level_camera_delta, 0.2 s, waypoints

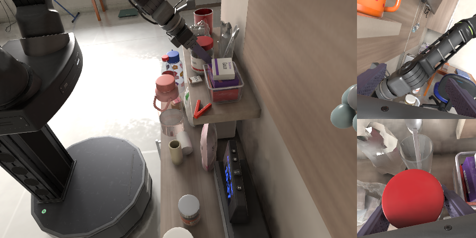R 51 409 732, 58 80 16, 26 0 -96, 79. L -129 147 803, 27 12 -95, -95 -11 -28, 110. Camera 766, -7 70 71, 99 10 0

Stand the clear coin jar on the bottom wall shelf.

R500502500500500500511 L500500500500500500500
